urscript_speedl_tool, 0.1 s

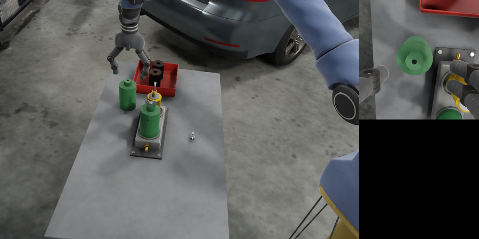R -124 743 1137, 1 100 0, 100 -1 -4, 84, tips 0 -54 176, 15 53 178, -15 53 178. Base. Camera 928, 7 65 76, 99 -10 0

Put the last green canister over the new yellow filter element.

speedl(in_tool([0.018, -0.023, 0.057, 0.00, 0.00, 0.00]), a=5)
rq_move(113)
set_thumb([0.000, 0.000, 0.000])
set_index([0.000, 0.000, 0.000])
set_middle([0.000, 0.000, 0.000])
set_base([0.000, 0.000, 0.00])
